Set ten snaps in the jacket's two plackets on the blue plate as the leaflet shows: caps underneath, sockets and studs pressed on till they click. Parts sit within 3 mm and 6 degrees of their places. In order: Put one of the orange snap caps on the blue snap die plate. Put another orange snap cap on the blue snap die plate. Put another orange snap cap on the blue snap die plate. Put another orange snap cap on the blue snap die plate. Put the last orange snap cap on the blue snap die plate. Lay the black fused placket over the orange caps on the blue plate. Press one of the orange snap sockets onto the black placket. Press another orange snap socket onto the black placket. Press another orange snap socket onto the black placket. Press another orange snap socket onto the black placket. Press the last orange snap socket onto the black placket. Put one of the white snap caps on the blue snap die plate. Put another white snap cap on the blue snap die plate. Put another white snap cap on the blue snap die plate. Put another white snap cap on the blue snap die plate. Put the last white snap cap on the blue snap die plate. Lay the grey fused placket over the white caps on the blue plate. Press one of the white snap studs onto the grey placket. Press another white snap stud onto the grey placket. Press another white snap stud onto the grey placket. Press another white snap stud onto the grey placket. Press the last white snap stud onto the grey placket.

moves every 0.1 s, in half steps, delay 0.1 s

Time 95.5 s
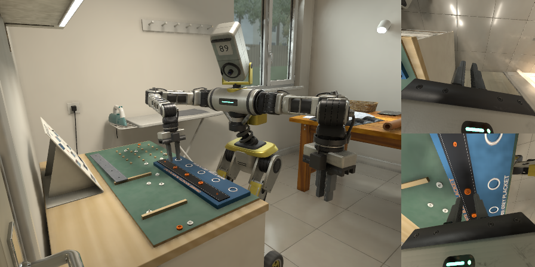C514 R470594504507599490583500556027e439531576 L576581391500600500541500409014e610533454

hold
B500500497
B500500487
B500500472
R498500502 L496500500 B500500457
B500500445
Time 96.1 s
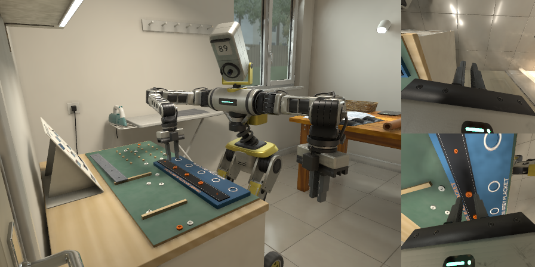C514 R467593508507599489585500553027e439531581 L569581390500600500538500407014e605533452

L496500500 B500500437
B500500430
L498498502500502500500 B500500427
B500500427
R500500502 L500500500 B500500430
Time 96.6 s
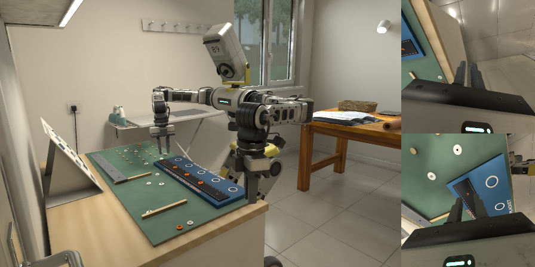C514 R454593531504599488595500531027e444531608 L525581392500600500514500401014e575533443

B500500436
R500500500 B500500446
R500500498 B500500458
L502500498 B500500471
R500500498 L504500498 B500500486
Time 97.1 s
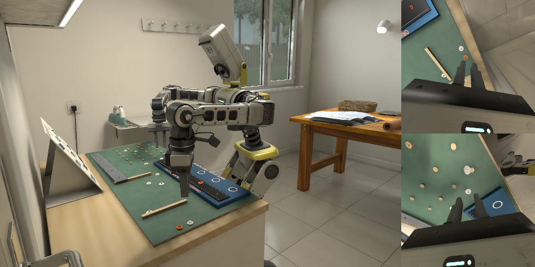C514 R447593554501599487600500509027e455531632 L485581403500600500491500400014e545533442

R500500496 L504500498500498500500
hold
hold
hold
hold
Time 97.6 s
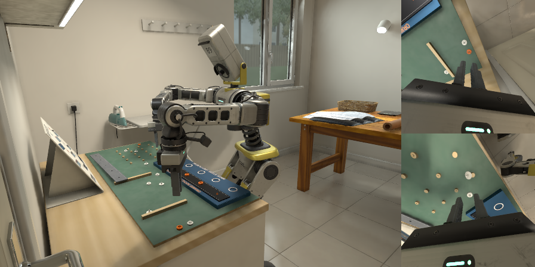C514 R447593556501599488600500507027e456531634 L482581405500600500490500401014e543533442

R491488513
R479478530
R463484557
R449496578
R442502587
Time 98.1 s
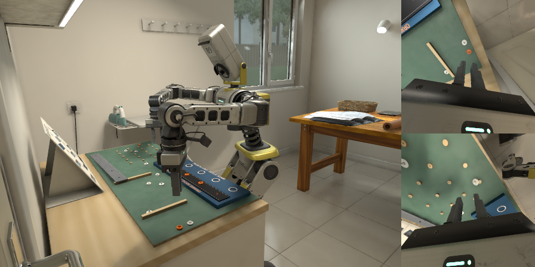C514 R441590565501599487600500507027e457530640 L482581405500600500490500401014e543533442

R442500589
R442500589
R440500589
R440500589
R440500589
